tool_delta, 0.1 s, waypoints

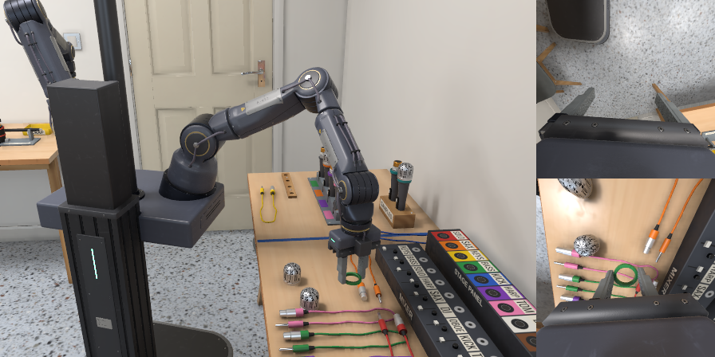R 196 635 936, 0 100 0, 92 0 39, 42. L -716 446 1682, 0 100 0, -97 0 25, 110. Base. Camera 734, 0 38 92, 100 0 0

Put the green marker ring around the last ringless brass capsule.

R593541478500500486489 L500500500500500500500 B500500500
